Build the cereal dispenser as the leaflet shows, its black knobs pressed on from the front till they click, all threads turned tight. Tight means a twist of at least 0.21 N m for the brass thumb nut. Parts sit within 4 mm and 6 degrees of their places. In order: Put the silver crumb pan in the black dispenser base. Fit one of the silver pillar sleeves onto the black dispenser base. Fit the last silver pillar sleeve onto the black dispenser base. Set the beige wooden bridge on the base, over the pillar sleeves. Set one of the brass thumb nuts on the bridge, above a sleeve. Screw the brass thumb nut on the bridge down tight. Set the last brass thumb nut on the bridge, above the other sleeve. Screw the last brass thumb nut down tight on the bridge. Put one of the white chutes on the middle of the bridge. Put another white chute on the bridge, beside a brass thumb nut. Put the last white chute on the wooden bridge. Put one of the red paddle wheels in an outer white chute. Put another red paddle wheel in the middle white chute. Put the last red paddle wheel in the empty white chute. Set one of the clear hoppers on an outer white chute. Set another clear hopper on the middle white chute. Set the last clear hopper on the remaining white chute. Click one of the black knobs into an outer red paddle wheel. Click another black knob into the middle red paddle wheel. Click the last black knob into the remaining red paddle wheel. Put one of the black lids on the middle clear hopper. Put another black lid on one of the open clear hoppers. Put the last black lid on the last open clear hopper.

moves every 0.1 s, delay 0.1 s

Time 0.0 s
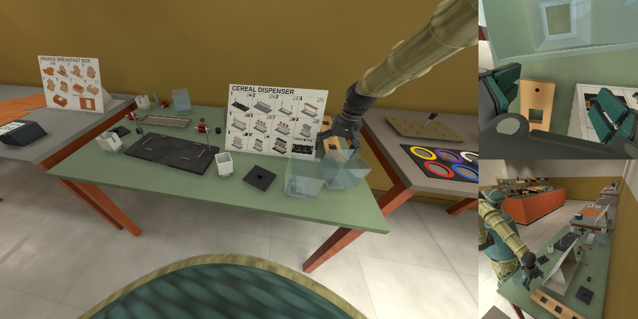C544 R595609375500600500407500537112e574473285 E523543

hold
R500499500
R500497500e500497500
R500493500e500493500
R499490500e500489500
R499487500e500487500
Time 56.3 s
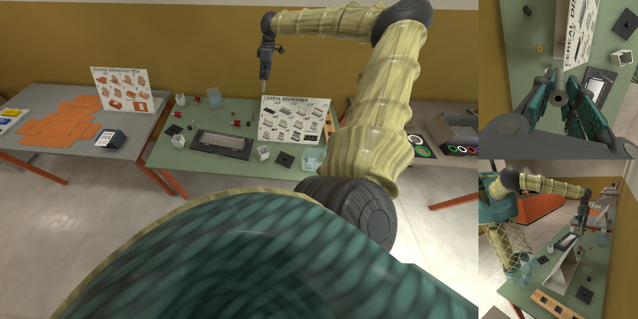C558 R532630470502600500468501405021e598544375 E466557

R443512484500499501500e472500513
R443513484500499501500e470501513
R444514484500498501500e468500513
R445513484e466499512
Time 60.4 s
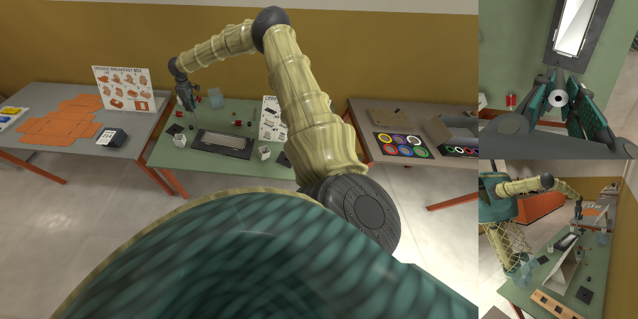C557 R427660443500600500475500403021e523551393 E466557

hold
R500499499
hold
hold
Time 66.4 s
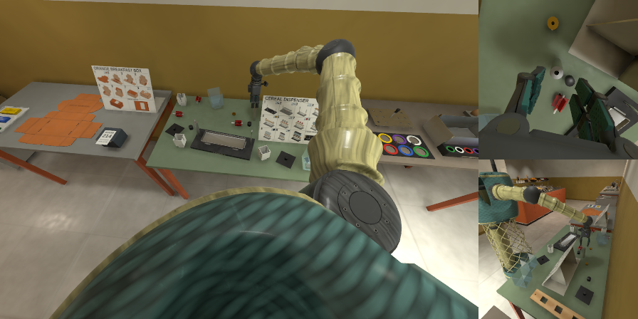C557 R527685484501600501507501400052e579569391 E466557

R504531505
R502526502
R500520500
R500512499e497511501
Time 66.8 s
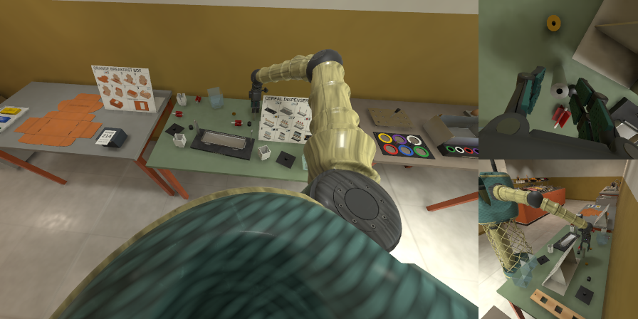C557 R529698486501600501507501400052e574577392 E466557

hold
hold
hold
hold
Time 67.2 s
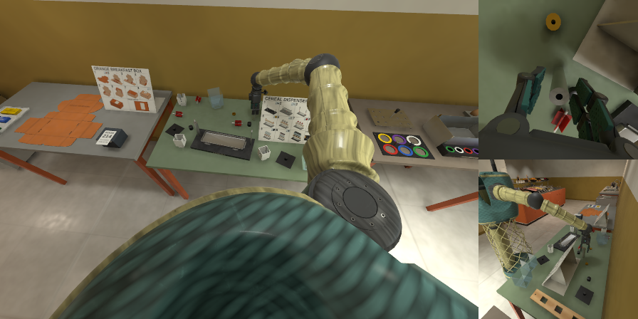C557 R529700486501600501507501400052e573580392 E466557

R500499500500500500462
hold
hold
R499499499
hold
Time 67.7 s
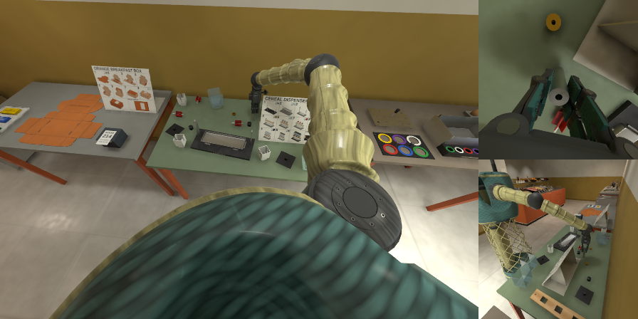C557 R529700486501600501507501400022e573581392 E466557

hold
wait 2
R499486499
R497472497
R491462490500499500500
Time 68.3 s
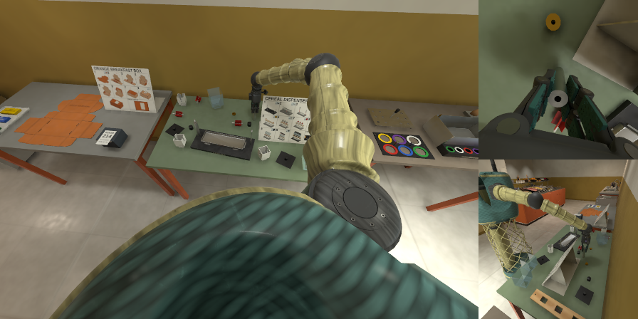C557 R529699486501600501507501400021e574579392 E466557

R484459483e517475495
R478461477e514475496
R473466472499499500500e511477496
R470471469
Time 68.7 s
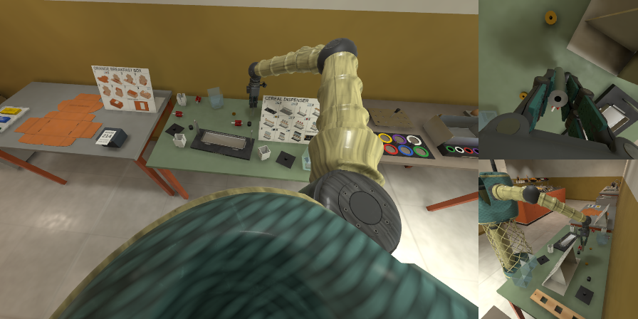C557 R523682480501600502508502400021e581567390 E466557

R471475467499499500500
R473475464499498500500
R476474462e511483494
R484473459e518484491
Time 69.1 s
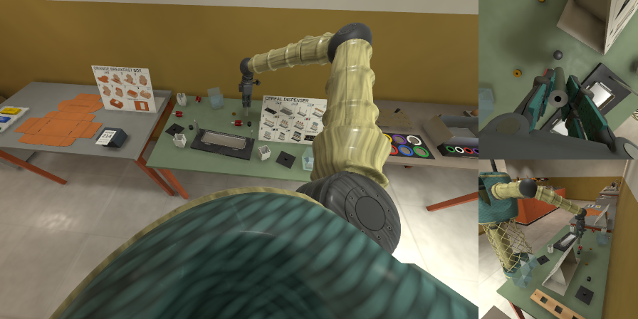C557 R510670466500600501510501401021e585557388 E466557

R492473457499499500500e523487489
R501474456499498500500
R508475457
R514476458499499500500
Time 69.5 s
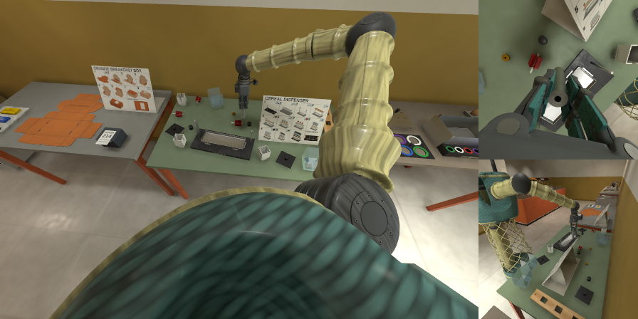C557 R507659447500600502512501401021e595551383 E466557

R519478458499499500500e541503478
R521484458499499500500
R521492461499499500500
R516502470
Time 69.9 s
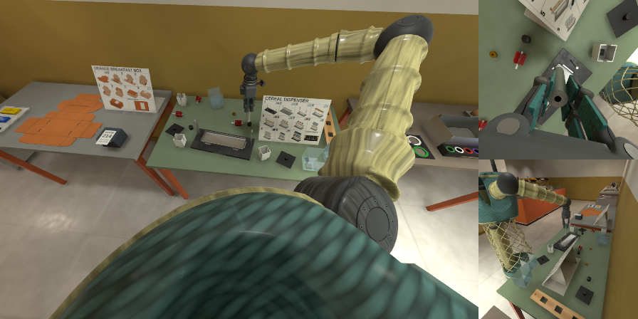C557 R514650430500600502513502401021e613551374 E466557

R510512479
R504515489
R502513496
R501507498
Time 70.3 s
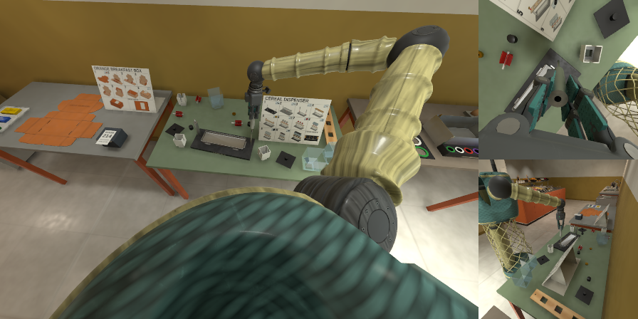C557 R519654420500600501514501401021e620554369 E466557

hold
hold
hold
R499499500
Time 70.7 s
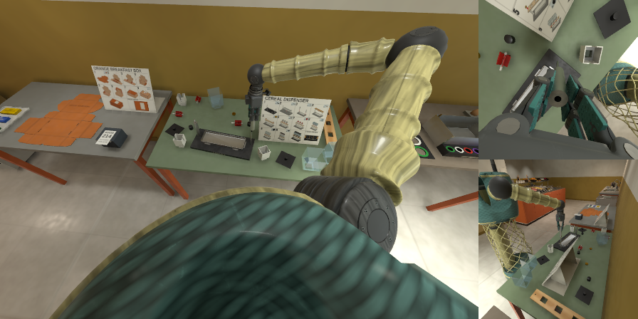C557 R519656420500600501514501401021e620555369 E466557

R499501501500500501500
R500503501501500502500
R500504501
R500504500
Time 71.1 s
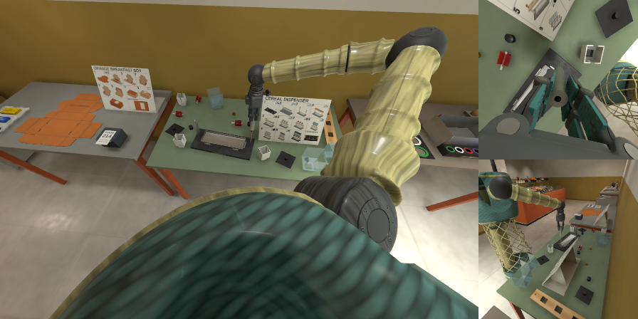C557 R519657420499600501514501401021e620555369 E466557

R499503499
R499503499
R499502499
R500502499
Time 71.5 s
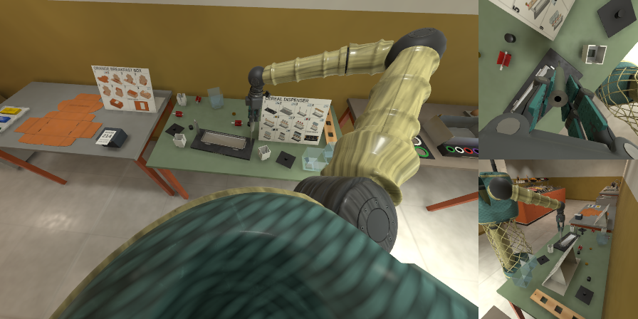C557 R519659420498600502514502401021e620556369 E466557

R500503499
R499504499
R499503500
hold
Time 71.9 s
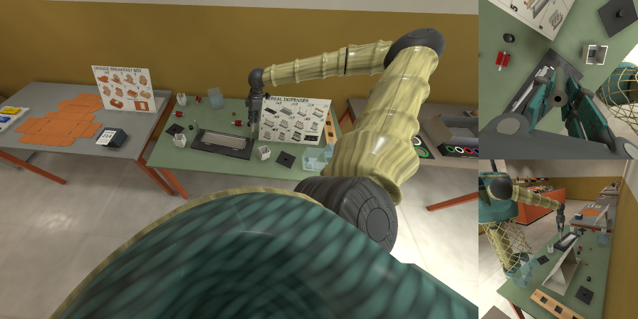C557 R519660420498600502514502401021e619556370 E466557

hold
R500499499
hold
R499499499
R499500499
R499507499e500504501
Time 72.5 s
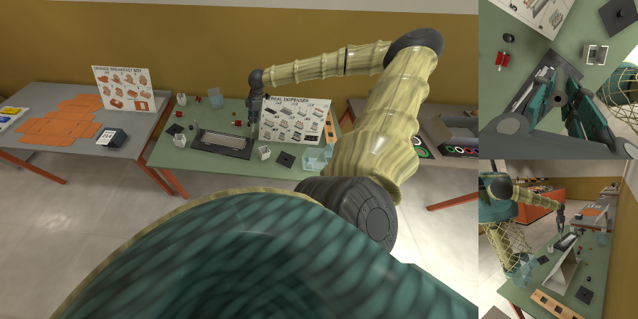C557 R519661420498600502514502401021e619556370 E466557

R500516499
R500526500
R499533500
R499538499
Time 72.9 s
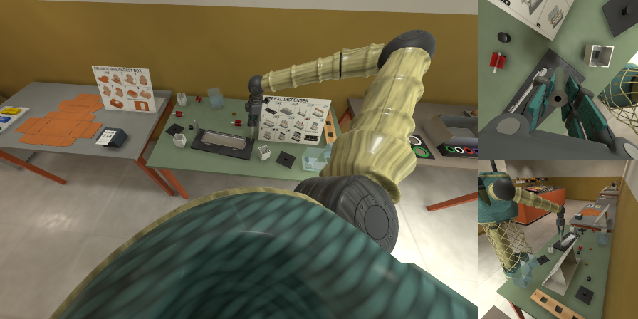C557 R519670420498600501514502401021e617557372 E466557

R499540499e487510510
R500537499
R500531499
R499523499
